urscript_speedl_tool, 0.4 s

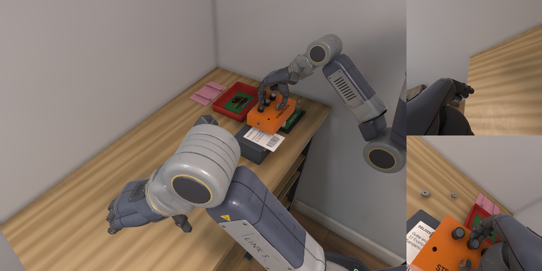R 182 538 665, 0 100 -1, -76 0 64, 48, tips 15 15 124, 24 78 125, 6 78 125, -10 43 56, -22 42 51. L -123 420 212, 0 100 0, 96 0 -27, 96, tips 15 12 123, 21 -106 124, 4 -106 125, -13 -107 122, -28 -104 102. Base. Camera 697, -6 71 70, 100 9 0

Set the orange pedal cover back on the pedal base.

speedl(in_tool([-0.232, -0.004, 0.010, -0.01, -0.01, 0.00]), a=5) # right
rq_move(168) # right
set_thumb([0.000, 0.000, 0.000]) # right
set_index([0.000, 0.000, 0.000]) # right
set_middle([0.000, 0.000, 0.000]) # right
set_ring([0.000, 0.000, 0.000]) # right
set_little([0.000, 0.000, 0.000]) # right
speedl(in_tool([0.000, 0.000, 0.000, 0.00, 0.00, 0.00]), a=5) # left
rq_move(0) # left
set_thumb([0.000, 0.000, 0.000]) # left
set_index([0.000, 0.000, 0.000]) # left
set_middle([0.000, 0.000, 0.000]) # left
set_ring([0.000, 0.000, 0.000]) # left
set_little([0.000, 0.000, 0.000]) # left
set_base([0.000, 0.000, 0.000])
